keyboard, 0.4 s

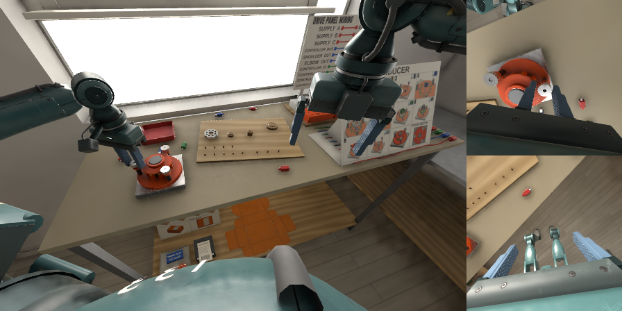R 181 209 260, 0 100 0, 97 0 -26, 110. L -284 347 341, 0 100 0, -97 0 26, 32. Base. Camera 429, 0 68 73, 100 0 0

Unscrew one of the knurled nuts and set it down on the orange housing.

L> e47
